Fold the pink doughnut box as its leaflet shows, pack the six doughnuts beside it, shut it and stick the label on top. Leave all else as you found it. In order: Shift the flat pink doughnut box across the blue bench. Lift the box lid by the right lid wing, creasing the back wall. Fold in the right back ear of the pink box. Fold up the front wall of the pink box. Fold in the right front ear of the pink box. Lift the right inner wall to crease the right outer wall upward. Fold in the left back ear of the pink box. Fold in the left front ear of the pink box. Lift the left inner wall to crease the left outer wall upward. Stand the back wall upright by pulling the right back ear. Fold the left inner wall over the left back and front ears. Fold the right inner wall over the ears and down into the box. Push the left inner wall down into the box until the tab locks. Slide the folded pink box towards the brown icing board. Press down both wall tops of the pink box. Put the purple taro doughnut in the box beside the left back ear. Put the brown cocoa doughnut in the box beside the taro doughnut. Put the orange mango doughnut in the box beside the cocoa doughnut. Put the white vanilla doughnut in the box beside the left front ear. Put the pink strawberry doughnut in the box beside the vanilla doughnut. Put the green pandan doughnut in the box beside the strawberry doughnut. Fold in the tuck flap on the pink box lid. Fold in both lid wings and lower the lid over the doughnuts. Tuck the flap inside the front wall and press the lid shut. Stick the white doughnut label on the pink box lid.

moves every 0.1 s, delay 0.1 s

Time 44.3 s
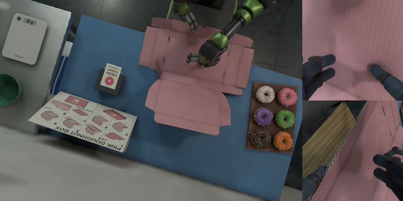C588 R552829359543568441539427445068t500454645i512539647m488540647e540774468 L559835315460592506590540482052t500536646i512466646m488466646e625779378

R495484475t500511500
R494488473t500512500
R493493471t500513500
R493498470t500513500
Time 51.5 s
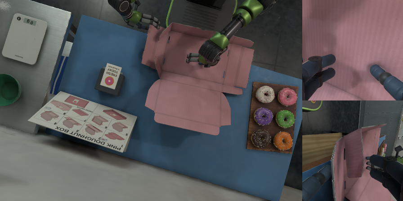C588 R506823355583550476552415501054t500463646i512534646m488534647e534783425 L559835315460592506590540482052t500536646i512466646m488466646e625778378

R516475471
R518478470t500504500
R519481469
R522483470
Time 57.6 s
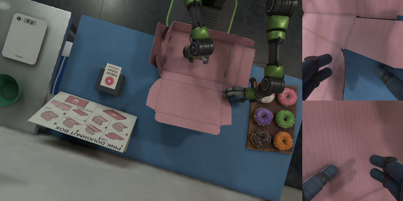C588 R564836318539592492590460481049t500467645i512534646m488534647e542779403 L602831270423563492561571466063t500541646i512461646m488461646e641777365

R494511482 L494500483
R495511485t500478501 L495500486
R496511491
Rt500478501
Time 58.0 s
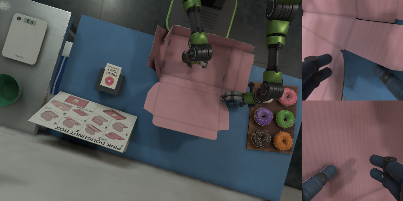C588 R562836312539592492590460481050t500467645i512534646m488534647e542777398 L600831264423563493561571466063t500541646i512461646m488461646e640774359

Rt500477501
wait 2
Rt500476501
hold
L498502499
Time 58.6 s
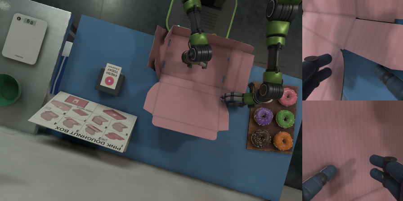C588 R562836312539592492590460480050t500466645i512534646m488534647e542777397 L600831264423563493561571466063t500541646i512461646m488461646e640774359

Rt500475501
hold
Rt500474500 L498501498
hold
hold
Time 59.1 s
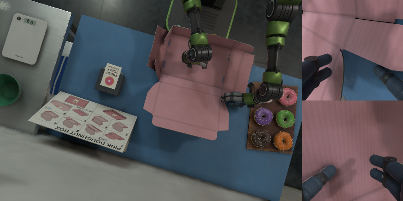C588 R562836312539592492590460480051t500466645i512534646m488534647e542777397 L600831263423563493561571466063t500541646i512461646m488461646e640774358

Rt500474500
Rt500474500 L499501501
L501500508501501500500
L503499516501502500500
Rt500473500 L505498521502503500500
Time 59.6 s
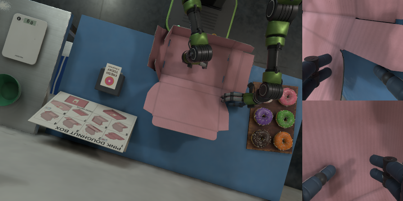C588 R562835312539592492590460480051t500466645i512534646m488534647e542777397 L600831263423563493561571466063t500541646i512461646m488461646e640774359

L505496523502503500500
L505491522504504500500
L504485522505504500500
L502481520507504501500
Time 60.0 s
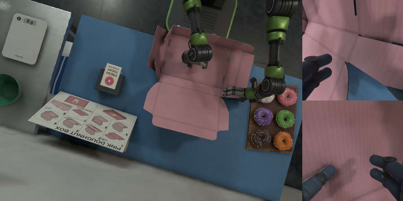C588 R562835312539592492590460480051t500465645i512534646m488534647e542777397 L602830272422563497560572465063t500541646i512461646m488461646e641777365

L498480520508504503500
L493480518509503505500
Rt500472499 L488481517510503506500t500499499
L482484515511502507500
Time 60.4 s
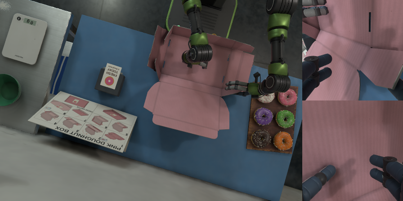C588 R562835312539592492590460480051t500465645i512534646m488534647e542777397 L602823279421560505556577469064t500541646i512461646m488461646e641777367

L477488512512502508500
L473495507511502507500
L470501503509501504500
Rt500473500 L470508498t500498500
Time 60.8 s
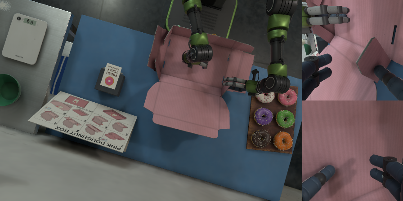C588 R562835312539592492589460481052t500464645i512534646m488534647e542777397 L596818283416553513550584477064t500541645i512461646m488461646e641777365

L472511495503500500500
Rt500474500 L480510495t500499501
L491505497501500500500t500500501
L508496498
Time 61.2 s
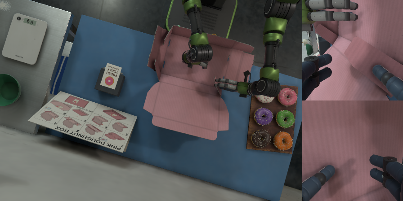C588 R562835311539592492589460481052t500464645i512534646m488534647e542777397 L587821283415550517547586482062t500539645i512461646m488461646e638775361

L524489500
L536487506500500499500t500501500
L543489514499500497500
L545493523499500496500
